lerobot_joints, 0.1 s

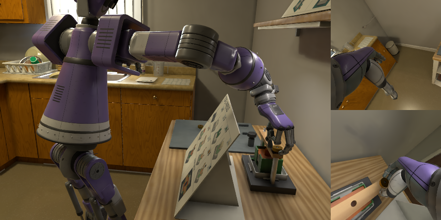R joints 81 105 -93 96 58 -82 117, 188 -672 1014, 1 1 -100, -46 -89 -2, 36, tips 15 21 124, 24 72 125, 6 72 125, -10 40 66. L joints 52 44 -23 121 43 -101 38, 464 227 1121, 0 0 -100, -100 0 0, 96, tips 15 12 123, 21 -106 124, 4 -106 125, -13 -107 122. Torso joints 527. Base. Camera -619 -858 1356, 75 59 -29, 62 -79 2
{"right_j1.pos": 81.2, "right_j2.pos": 105.4, "right_j3.pos": -93.2, "right_j4.pos": 96.3, "right_j5.pos": 58.4, "right_j6.pos": -82.2, "right_j7.pos": 117.0, "right_grip.pos": 37, "right_thumb_x.pos": 14.5, "right_thumb_y.pos": 21.2, "right_thumb_z.pos": 124.1, "right_index_x.pos": 24.0, "right_index_y.pos": 72.0, "right_index_z.pos": 125.1, "right_middle_x.pos": 6.3, "right_middle_y.pos": 72.1, "right_middle_z.pos": 125.2, "right_ring_x.pos": -9.8, "right_ring_y.pos": 40.4, "right_ring_z.pos": 65.6, "left_j1.pos": 51.5, "left_j2.pos": 44.1, "left_j3.pos": -23.0, "left_j4.pos": 121.0, "left_j5.pos": 42.8, "left_j6.pos": -101.1, "left_j7.pos": 37.7, "left_grip.pos": 100, "left_thumb_x.pos": 15.0, "left_thumb_y.pos": 12.0, "left_thumb_z.pos": 123.1, "left_index_x.pos": 21.1, "left_index_y.pos": -105.7, "left_index_z.pos": 124.2, "left_middle_x.pos": 4.0, "left_middle_y.pos": -106.2, "left_middle_z.pos": 125.3, "left_ring_x.pos": -12.6, "left_ring_y.pos": -106.9, "left_ring_z.pos": 121.5, "t1.pos": 527.5, "forward.pos": 0.0, "left.pos": 0.0, "turn_left.pos": 0.0}

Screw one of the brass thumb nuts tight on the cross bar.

{"right_j1.pos": 81.2, "right_j2.pos": 105.3, "right_j3.pos": -93.2, "right_j4.pos": 96.2, "right_j5.pos": 58.4, "right_j6.pos": -82.3, "right_j7.pos": 117.1, "right_grip.pos": 26, "right_thumb_x.pos": 14.5, "right_thumb_y.pos": 28.2, "right_thumb_z.pos": 124.1, "right_index_x.pos": 24.0, "right_index_y.pos": 65.0, "right_index_z.pos": 125.1, "right_middle_x.pos": 6.3, "right_middle_y.pos": 64.1, "right_middle_z.pos": 125.2, "right_ring_x.pos": -9.9, "right_ring_y.pos": 40.9, "right_ring_z.pos": 65.3, "left_j1.pos": 51.6, "left_j2.pos": 44.1, "left_j3.pos": -23.0, "left_j4.pos": 121.0, "left_j5.pos": 42.7, "left_j6.pos": -101.1, "left_j7.pos": 37.7, "left_grip.pos": 100, "left_thumb_x.pos": 15.0, "left_thumb_y.pos": 12.0, "left_thumb_z.pos": 123.1, "left_index_x.pos": 21.1, "left_index_y.pos": -105.7, "left_index_z.pos": 124.2, "left_middle_x.pos": 4.0, "left_middle_y.pos": -106.2, "left_middle_z.pos": 125.3, "left_ring_x.pos": -12.6, "left_ring_y.pos": -106.9, "left_ring_z.pos": 121.5, "t1.pos": 527.5, "forward.pos": 0.0, "left.pos": 0.0, "turn_left.pos": 0.0}
